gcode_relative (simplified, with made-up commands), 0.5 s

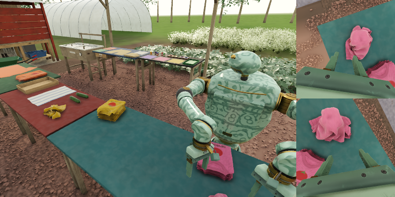R 659 -47 197, 17 6 -98, 89 -44 12, 80. L 662 178 200, 26 -14 -96, -53 -85 -2, 43. Base. Camera 1129 46 786, -71 -52 -48, -58 81 -2

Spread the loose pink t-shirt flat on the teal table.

T2 G91 G1 X15.7 Y4.8 Z-56.9 A-4.7 B-0.4 C10.1 S39.7
